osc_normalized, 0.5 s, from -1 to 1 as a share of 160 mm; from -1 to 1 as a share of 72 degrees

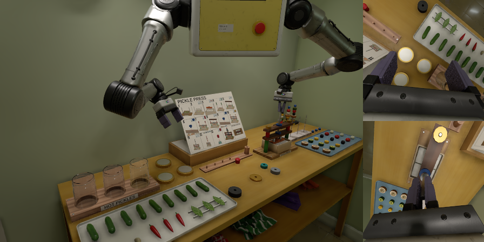R 347 -405 255, -22 13 -97, 49 87 0, 9. L 93 214 279, -35 -50 -79, -83 55 2, 94. Base. Camera -874 232 594, 95 -5 -31, -5 -100 0

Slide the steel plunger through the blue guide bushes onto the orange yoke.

[0.002, -0.002, -0.017, 0.000, 0.000, 0.000, 0.58, 0.000, 0.000, 0.000, 0.000, 0.000, 0.000, -1.00, 0.000, 0.000, 0.000]
